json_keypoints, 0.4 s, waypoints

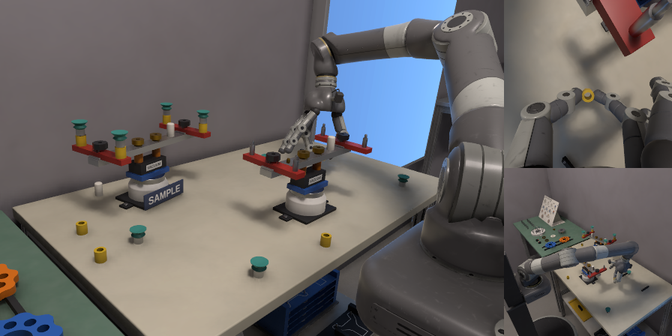R 552 -313 82, -24 23 -94, 60 80 5, 15, tips 0 -21 176, 30 106 171, 0 18 177, -30 106 170. Base. Camera -74 634 428, 64 -68 -34, -71 -70 6
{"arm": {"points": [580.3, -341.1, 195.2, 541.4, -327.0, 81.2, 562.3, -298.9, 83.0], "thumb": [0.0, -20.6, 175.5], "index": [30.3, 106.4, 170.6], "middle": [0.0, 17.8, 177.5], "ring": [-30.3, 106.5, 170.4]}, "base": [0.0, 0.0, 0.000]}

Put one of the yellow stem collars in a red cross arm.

{"arm": {"points": [574.9, -323.1, 288.7, 539.9, -303.4, 175.2, 551.7, -287.2, 176.1], "thumb": [0.0, -12.1, 172.6], "index": [30.3, 100.2, 174.1], "middle": [0.0, 4.7, 172.9], "ring": [-30.3, 95.8, 175.7]}, "base": [0.0, -0.1, 0.000]}
